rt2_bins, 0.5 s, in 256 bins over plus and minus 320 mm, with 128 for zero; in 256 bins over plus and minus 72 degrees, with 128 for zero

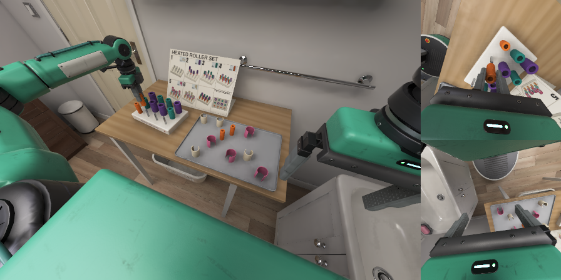R 268 -103 347, 0 1 -100, 0 100 1, 110. L 543 572 164, 0 -1 -100, 94 34 0, 23. Camera 124 32 559, 59 24 -77, 38 -92 0

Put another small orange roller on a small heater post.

0 128 128 128 128 128 128 0 127 129 127 128 128 128 211
